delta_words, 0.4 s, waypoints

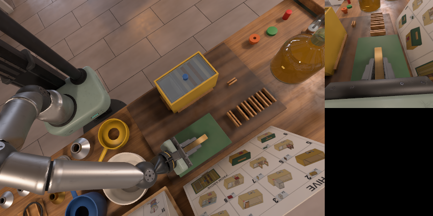R 8 682 57, 69 57 45, 54 0 -84, 20. Base. Camera 768, -16 95 28, 99 16 0

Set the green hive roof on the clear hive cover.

R left 3 up 84 away 24 tipaway 0 close 11 B500500500
